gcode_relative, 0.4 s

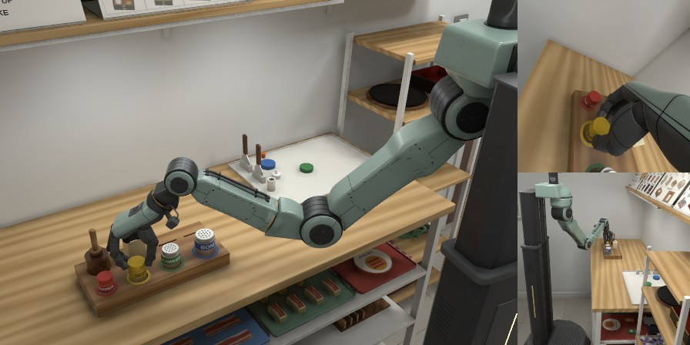R 349 669 93, 1 0 -100, 38 93 1, 35, tips 19 25 149, 31 79 150, 8 80 150, -13 52 67. Base. Camera -670 796 928, 79 -35 -51, -40 -92 2

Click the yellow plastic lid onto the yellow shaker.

G91 G1 X-0.5 Y0.7 Z6.1 A0.0 B0.0 C0.0 S20.5
